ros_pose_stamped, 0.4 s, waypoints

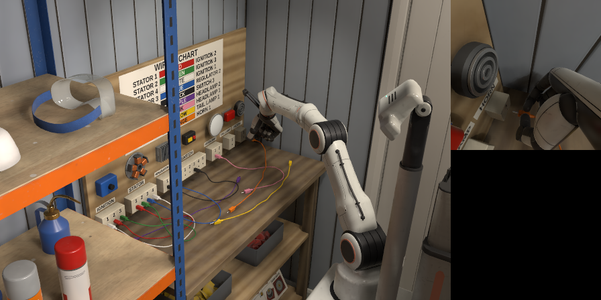R 736 -463 49, 45 16 -88, -5 -98 -21, 0, tips 24 52 154, 27 79 158, 9 64 89, -14 61 79, -31 60 72. Base. Camera -291 1284 1011, 50 -74 -45, -83 -56 1
pose: {position: {x: 0.7360, y: -0.4634, z: 0.0495}, orientation: {x: -0.968, y: 0.048, z: -0.226, w: 0.095}}
gripper: {position: 0.0000}
thumb: {thumb_x: 0.0243, thumb_y: 0.0518, thumb_z: 0.1545}
index: {index_x: 0.0269, index_y: 0.0786, index_z: 0.1576}
middle: {middle_x: 0.0091, middle_y: 0.0637, middle_z: 0.0888}
ring: {ring_x: -0.0141, ring_y: 0.0612, ring_z: 0.0794}
little: {little_x: -0.0310, little_y: 0.0596, little_z: 0.0720}
base: {forward: 0.0000, left: 0.0000, turn_left: 0.000}

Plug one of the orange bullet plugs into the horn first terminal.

pose: {position: {x: 0.7464, y: -0.4634, z: 0.0491}, orientation: {x: -0.965, y: 0.063, z: -0.238, w: 0.090}}
gripper: {position: 0.0003}
thumb: {thumb_x: 0.0284, thumb_y: 0.0728, thumb_z: 0.1435}
index: {index_x: 0.0302, index_y: 0.0576, index_z: 0.1437}
middle: {middle_x: 0.0091, middle_y: 0.0638, middle_z: 0.0887}
ring: {ring_x: -0.0142, ring_y: 0.0610, ring_z: 0.0796}
little: {little_x: -0.0302, little_y: 0.0592, little_z: 0.0723}
base: {forward: 0.0001, left: 0.0000, turn_left: 0.000}
